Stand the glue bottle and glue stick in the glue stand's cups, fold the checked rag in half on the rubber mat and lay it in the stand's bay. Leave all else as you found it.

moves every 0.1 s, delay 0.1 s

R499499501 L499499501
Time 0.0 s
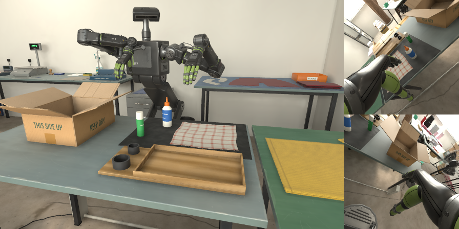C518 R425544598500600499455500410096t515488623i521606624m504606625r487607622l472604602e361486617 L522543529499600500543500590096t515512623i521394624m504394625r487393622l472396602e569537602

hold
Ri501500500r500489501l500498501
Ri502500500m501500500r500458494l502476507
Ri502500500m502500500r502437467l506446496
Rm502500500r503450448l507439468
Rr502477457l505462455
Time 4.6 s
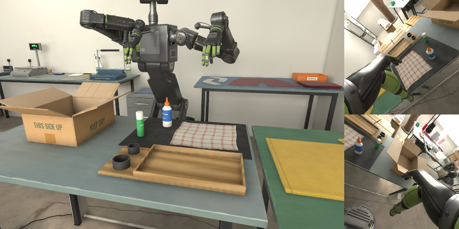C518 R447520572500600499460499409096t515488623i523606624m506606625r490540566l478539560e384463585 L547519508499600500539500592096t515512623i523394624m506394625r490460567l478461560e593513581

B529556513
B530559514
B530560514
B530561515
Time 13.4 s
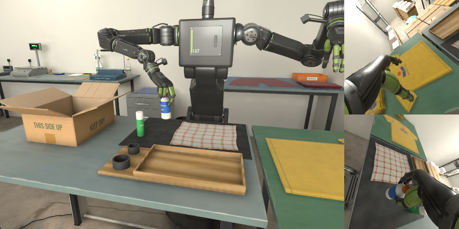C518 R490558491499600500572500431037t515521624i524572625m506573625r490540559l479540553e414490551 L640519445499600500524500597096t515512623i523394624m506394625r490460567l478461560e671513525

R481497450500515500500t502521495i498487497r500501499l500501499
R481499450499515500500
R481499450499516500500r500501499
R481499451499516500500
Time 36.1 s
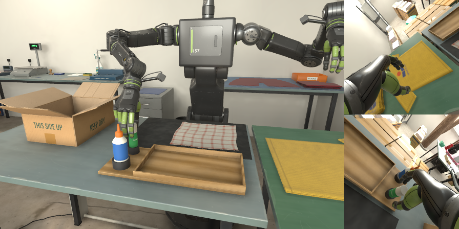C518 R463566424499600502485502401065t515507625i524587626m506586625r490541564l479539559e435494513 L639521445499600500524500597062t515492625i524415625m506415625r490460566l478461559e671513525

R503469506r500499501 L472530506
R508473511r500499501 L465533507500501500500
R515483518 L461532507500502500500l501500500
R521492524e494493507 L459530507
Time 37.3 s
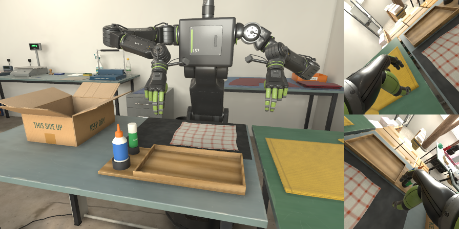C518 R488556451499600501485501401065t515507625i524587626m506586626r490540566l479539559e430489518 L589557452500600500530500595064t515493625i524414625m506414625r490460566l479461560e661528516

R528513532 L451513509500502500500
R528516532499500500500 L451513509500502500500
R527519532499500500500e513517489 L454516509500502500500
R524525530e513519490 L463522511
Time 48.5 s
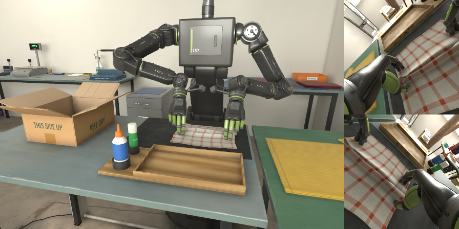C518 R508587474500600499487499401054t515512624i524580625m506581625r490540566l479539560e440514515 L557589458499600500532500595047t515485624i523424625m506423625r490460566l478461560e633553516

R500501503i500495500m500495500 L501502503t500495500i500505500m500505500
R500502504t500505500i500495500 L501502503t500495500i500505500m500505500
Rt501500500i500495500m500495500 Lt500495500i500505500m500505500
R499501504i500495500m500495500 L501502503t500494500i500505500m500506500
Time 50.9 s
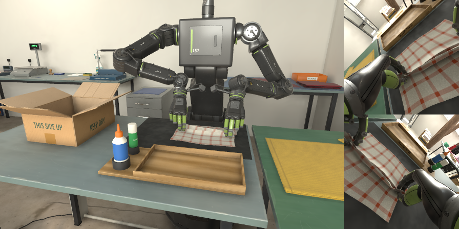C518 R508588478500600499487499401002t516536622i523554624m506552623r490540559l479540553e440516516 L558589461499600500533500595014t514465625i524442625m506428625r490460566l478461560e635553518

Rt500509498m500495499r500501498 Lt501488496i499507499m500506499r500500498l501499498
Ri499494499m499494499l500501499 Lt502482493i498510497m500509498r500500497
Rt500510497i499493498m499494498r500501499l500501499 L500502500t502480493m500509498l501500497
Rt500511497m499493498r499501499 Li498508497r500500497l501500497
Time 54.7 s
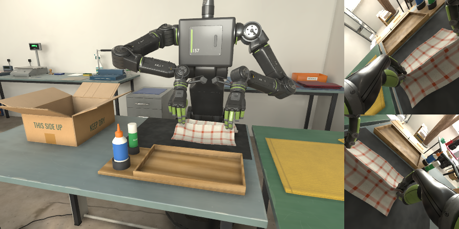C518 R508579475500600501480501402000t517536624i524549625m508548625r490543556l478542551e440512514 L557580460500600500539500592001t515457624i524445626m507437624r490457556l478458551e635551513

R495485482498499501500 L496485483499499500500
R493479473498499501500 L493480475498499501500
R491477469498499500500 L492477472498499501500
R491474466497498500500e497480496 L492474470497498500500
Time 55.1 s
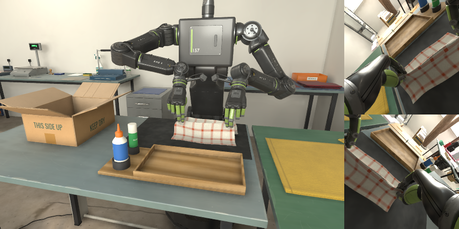C518 R506573468499600499481499402000t517536624i524549625m508548625r490543556l478542551e439507513 L556575453500600499538501593001t515457624i524445626m507437624r490457556l478458551e631550508

R491474466497498501500e499481495 L492474469497498501500
R492474467497499501500e500482495 L493474469497499501500
R492474468497499501500 L493474469497499501500
R491474468497498501500 L492475470497498501500
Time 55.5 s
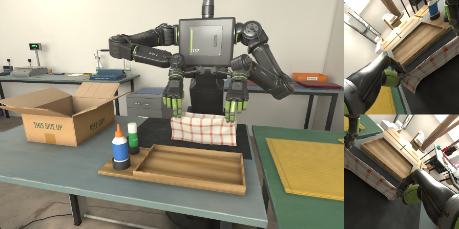C518 R502563453499600495483495402000t517536624i524549625m508548625r490543556l478542551e438499511 L552564439499600495536505593001t515457624i524445626m507437624r490457556l478458551e624547497

R492479471497498501500 L493480474
R496496484495499501500 L496496486496499501500
R499513498494500501500 L499512499494499501500
R502522509493500501500e500515503 L503522508493500501500
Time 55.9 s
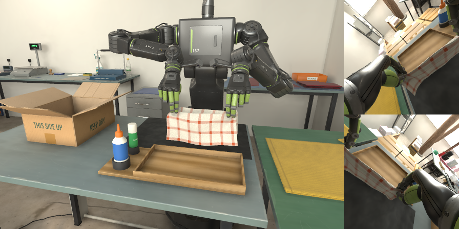C518 R499556441497600490485490402000t517536624i524549625m508548625r490543556l478542551e439496510 L549557428498600491534509594001t515457624i524445626m507437624r490457556l478458551e619544491

R503522513493500501500 L504522513493500502500
R505521520492500502500 L505521520492500503500
R506519525490500503500 L506518525490500503500
R507516528490500502500 L506515528490500502500e521509532
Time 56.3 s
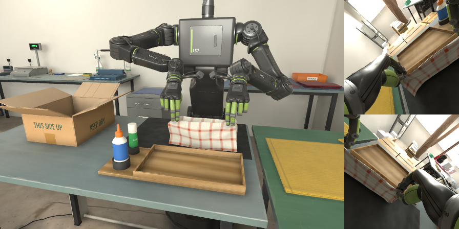C518 R500565446495598480486480403000t517536624i524549625m508548625r490543556l478542551e439503511 L551567433495598481533520592001t515457624i524445626m507437624r490457556l478458551e625549501

R507515528491500502500 L506515528491500502500
R506515526492500502500e504519505 L506516526492500502500
R506516524493500502500e505517503 L506516524494500502500
R506516522495500501500 L505515522495500502500
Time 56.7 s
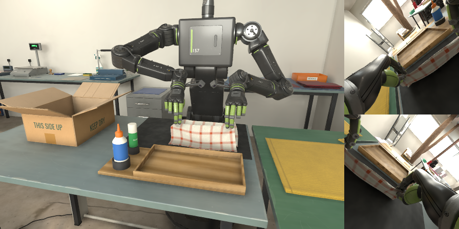C518 R503572457492594467487466407000t517536624i524549625m508548625r490543556l478542551e439512515 L553574444492594467533533589001t515457624i524445626m507437624r490457556l478458551e633552515

R505515520497500501500 L505515519496500501500
R504513518497500501500 L504514517497500500500
R504511515 L503512515498500500500
R502507509499500500500 L502506509
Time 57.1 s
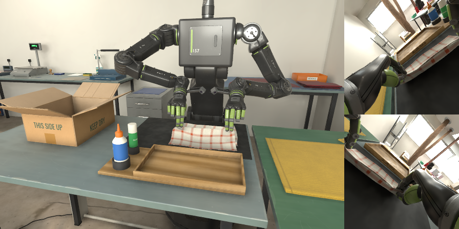C518 R505579465490592461487460409000t517536624i524549625m508548625r490543556l478542551e441519517 L555580452491592462532539586001t515457624i524445626m507437624r490457556l478458551e637554526

hold
hold
hold
hold
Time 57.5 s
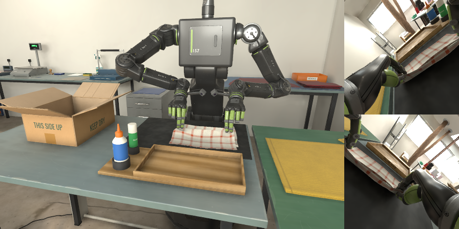C518 R506581467490591460487459410000t517536624i524549625m508548625r490543556l478542551e442522517 L556582454491592461532540586001t515457624i524445626m507437624r490457556l478458551e637554528

R500498502t499511497 L500499502499500500500i498509497
Rt499504498i500502500m499502499r500499502l500499501 Lt501498498i499502498m500498500r500501502l500501501
R501498503501501500500t498491500i501517501m500517501r500498506l501499503 L501498504500500501500t500514501i500489500m500491501r500502507l501502506
R501497504502501500500t498482501i502525501m500527502r500497507l501498507 L501497505502500500500t500525501i500480500m500487502r500502506l500501506
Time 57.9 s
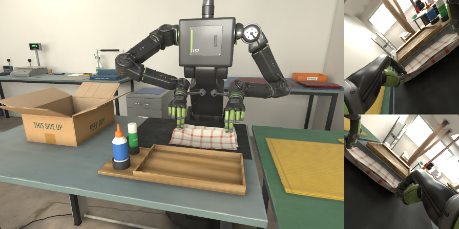C518 R506581467490591460487459410000t517536624i524550625m507548625r490542556l478541551e442521517 L556582454491591460532540586002t515457624i524444626m507436624r490458556l478458551e637554529

R502496505504500499500t499481501i500520500m499521500r500499507 L501497505504500499500t500525501i500482500m500489501l501501507
R501497505506500498500i499514500m499515500l500499504e498493498 L501496505505500499500i500488499r500500502
R501497505506500498500t500495500i499506499m499506499r500501503l500500502 L501497505506500498500r500500502
R501497505506500498500l500500502 L501497505507500498500r500500502
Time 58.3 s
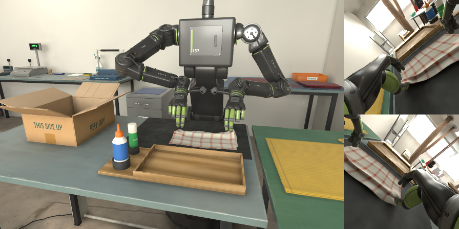C518 R506580469491594466486465407041t515518624i524574626m507574625r490540564l479539558e442520517 L557581456491593465532536588043t515482624i524425625m507423625r490460563l479460559e638553528

R501497505507500499500m500501500 L500497505507500499500r500500502
R501496505507500499500 L501496505506500498500r500500502
R501496505506500498500 L501496505506500498500
R501497505506500498500 L501497505507500498500
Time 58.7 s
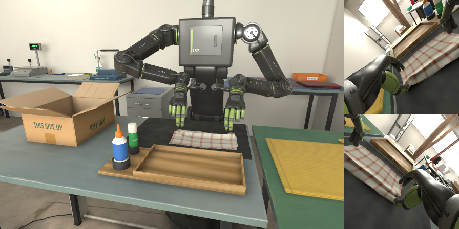C518 R507579471493597475485474404046t515516624i524577625m506577625r490541566l479539560e441518517 L557581458494596474533526591046t515484624i524423625m507423625r490460565l479461560e638553525

R501497505506500498500 L501497505507500499500
R500496504507500498500 L501496504507500498500
R500495502509500498500 L501496503509500497500
R500495500511500498500e497487495 L499495501511500497500e493498481
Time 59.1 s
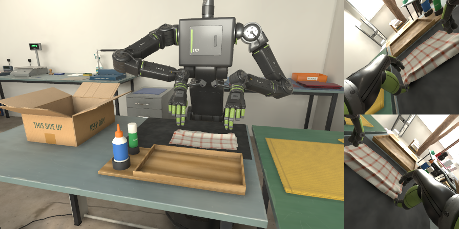C518 R507578473497599486485486402046t515516624i524577625m506577625r490541566l479539560e439515517 L558580461497599486533514593046t515484624i524423625m507423625r490460566l479461560e636553520

R500496499510500498500 L499495499510501498500
R500496499508500498500 L500496498507500498500
R499497500 L500497499504500499500
L500498501
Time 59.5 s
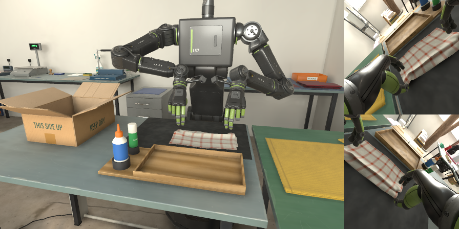C518 R507577473499600499485499401046t515516624i524577625m506577625r490541566l479539560e438512515 L557578460499600498534502594046t515484624i524423625m507423625r490460566l479461560e634552515

hold
hold
R501501501 L500501501
R501511502 L501511501
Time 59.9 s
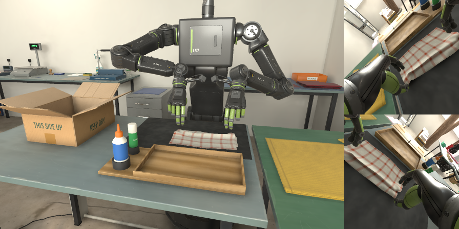C518 R507576473500600500485500401046t515516624i524577625m506577625r490541566l479539560e438511515 L557578460500600500534501594046t515484624i524423625m507423625r490460566l479461560e633552514

R502521504500500499500 L502520501500501499500
R502524504500501499500 L502523501
R501521503 L501521501500501500500
R500513502500500500500 L501514501
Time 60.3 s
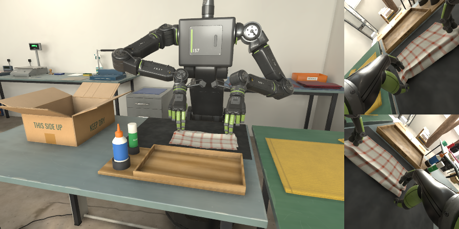C518 R508584474500600500484500401046t515516624i524577625m506577625r490541566l479539560e439516517 L558585460501600500535500594046t515484624i524423625m507423625r490460566l479461560e634552517

R500506502 L501505501
R500502501 L500501501
L500502501
hold
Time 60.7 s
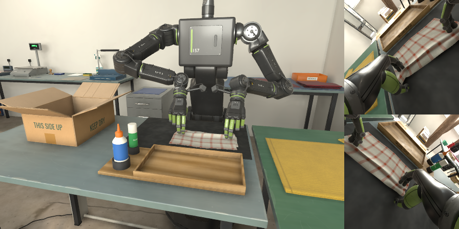C518 R508587474500600499484500401046t515516624i524577625m506577625r490541566l479539560e440518517 L558589461500600500536500593046t515484624i524423625m507423625r490460566l479461560e635553518

Lm499499501
Li500499501
Ri500500501m500501501
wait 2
Ri500501500m500501501
Rt500505500i500494500m500496501 Lt500495500i500506500m500505500
R499501501m500495500
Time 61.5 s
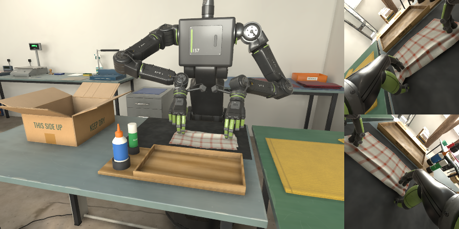C518 R508587474500600499484499401046t515516624i524577626m506577625r490541566l479539560e440518517 L558589461500600499536501593046t515484624i524423626m506423625r490460566l479461560e635553519

Rt500505500i500494500m500495500 L500501500t500495500i500506500m500505500
R500501502t500504500i500493500m500495500 Lt500496500i500507499m500505500
Rt500504500i500493499m500495500 Lt500496500i500507499m500505500
Rt500504500i500492499m500495500 Lt500496500i500507500m500505500
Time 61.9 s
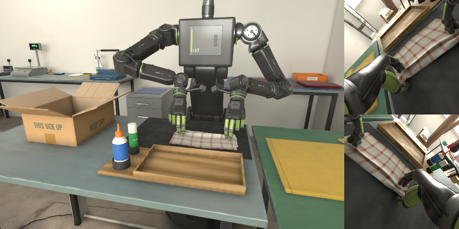C518 R508587474500600499484499401036t515522624i524571626m506573625r490541566l479539560e440518517 L558589460500600499536501593036t515479624i524428626m506428625r490460566l479461560e635553518

Rt500504500i500493499m500495500 Lt500496500i500505500m500505500
Rt500504500m500495500 Lt500496500i500505500m500505500
Rt500504500i500495500m500495500 L501502502t500496500i500507500m500505500
Rt500505500i500496500m500495500 Lt500496500m500506500
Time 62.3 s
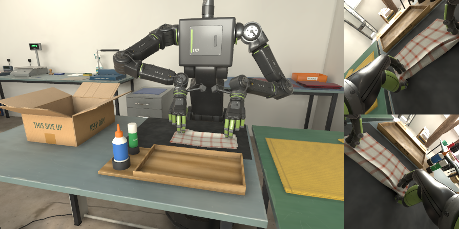C518 R508587474500600499484499401025t515526624i524563625m506569625r490541566l479539560e440518517 L558589460500600499536501593026t515474624i524434626m506432626r490460566l479461560e635553518

Rt500505500i500496500m500495500 Lt500496500i500507500m500506500
R500501502t500505500i500495500m500495500 Lt500496500i500504499m500506500
Rt500505500i499495500m500495500 Lt500496500m500506500
Rt499505500i499494500m500495500 L500502503t500495500m500506500
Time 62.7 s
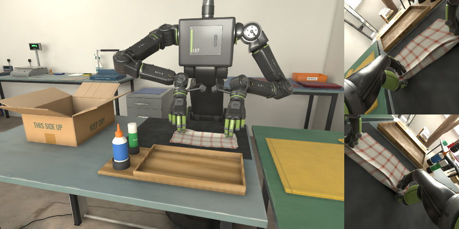C518 R508587474500600499484499401014t516532625i524558626m506563625r490541566l479539560e440518517 L558589460500600499536501593016t515470624i524439626m506439626r490460566l479461560e635553518

R500502502t499505500i499493500m500495500 Lt500495500m500506500
Rt500505500i500493499m500495500 Lt500495500m500500499
R500502503t500506500i500498499m500495500 Lt500495500
Rt500507500m500495500 Lt500495500
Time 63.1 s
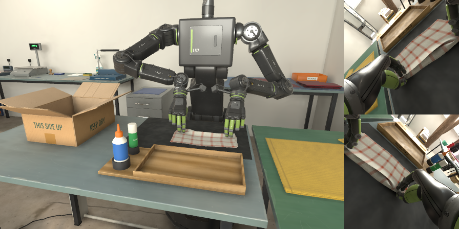C518 R508587474500600499484499401004t515537625i524553626m506557625r490541566l479539560e440518517 L558589460500600499536501593008t515464625i524440625m506442625r490460566l479461560e635553518

R500501503t500508499m500495500 Lt500494500
Ri499498499m500499499 Lt500494500
Rt501511496i499494498m499495497r500500499l500500499 Lt499493500
Rt501517493i498491497m499492496r500500497l500500497
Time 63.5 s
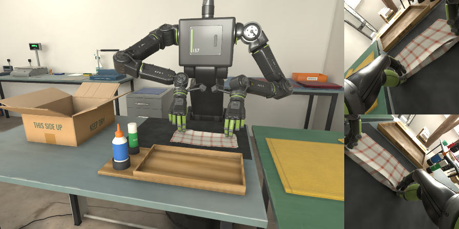C518 R508587474500600499484499401001t515539626i524554626m507556626r490541566l479539560e440518517 L558589460500600499536501593004t516460625i524440625m506441625r490460566l479461560e635553518

Rt502521491i497489496m499489495l501500497 Lt500495498i499503500m500501500
Rr500500497 Lt501487495i499508498m499506498r500500498l500500498
R499501501t502521492r500500497l501501497 Lt501481493i498511497m499510497r500500497
Lt501480492i498511496m499510496l501500497
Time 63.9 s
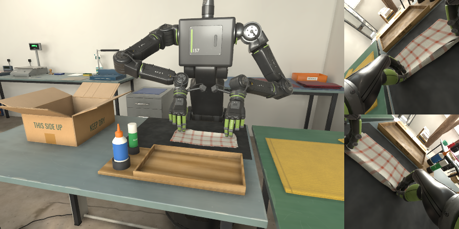C518 R508587474501600500484500401000t515540625i523552626m506554625r490541563l479539557e440518517 L558589461500600500536500593000t516456625i524441626m506442625r490460565l479461559e635553518

Rr500500497l500500498 Li498509497r500500497
Rr499500497l500500498 L501501500m500509496r500500497l501500498
R498501500l500500498 Ll500500498
Rr500501497l500501498 L501502499r500500497l500500498
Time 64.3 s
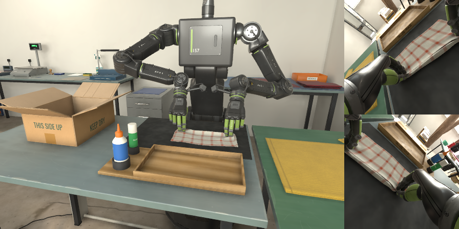C518 R508587474501600500484500401000t515540625i523552626m506554625r490541559l479540554e440518517 L558589461500600500536500593000t516456625i524443625m506443625r490460562l479460556e635553518

Rr500501498l500501498 Ll500500498
R498502499 L501501499r500499497l500499498
Rr500501499l500501499 Ll500499498
R498501499 Ll500499498
